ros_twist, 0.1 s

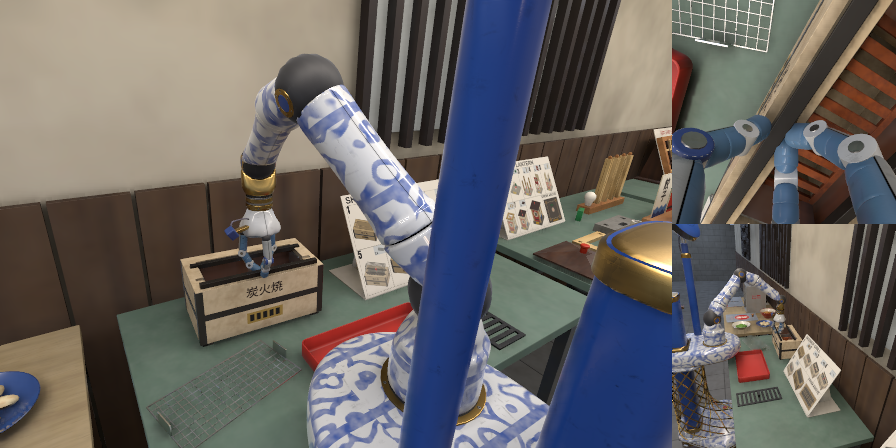R 526 87 164, -5 2 -100, 100 -5 -5, 8, tips 0 -19 147, 7 5 145, -5 5 146. Base. Camera -245 400 625, 77 -51 -38, -54 -84 5

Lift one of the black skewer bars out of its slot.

twist: {linear: {x: 0.000, y: 0.000, z: 0.000}, angular: {x: 0.00, y: 0.00, z: 0.00}}
gripper: {position: 0.011}
thumb: {thumb_x: 0.000, thumb_y: -0.021, thumb_z: -0.002}
index: {index_x: 0.014, index_y: 0.003, index_z: 0.003}
middle: {middle_x: -0.018, middle_y: 0.007, middle_z: 0.000}
cmd_vel: {linear: {x: 0.000, y: 0.000}, angular: {z: 0.00}}
